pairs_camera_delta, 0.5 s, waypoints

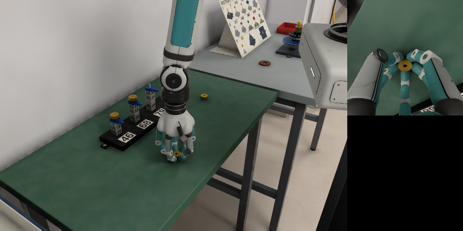R 9 111 924, 2 86 52, -72 -35 60, 26, tips 0 -20 147, 18 -6 148, 12 17 147, -12 17 147, -20 -6 148. Base. Camera 599, -2 -85 -53

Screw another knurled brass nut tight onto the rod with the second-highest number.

position x=+0 y=-2 z=-1 rotation rx=+0.3 ry=-0.2 rz=+0.3 grip=-19 thumb thumb_x=+0 thumb_y=+18 thumb_z=-9 index index_x=-23 index_y=+7 index_z=-15 middle middle_x=-15 middle_y=-20 middle_z=-13 ring ring_x=+13 ring_y=-18 ring_z=-12 little little_x=+25 little_y=+7 little_z=-14
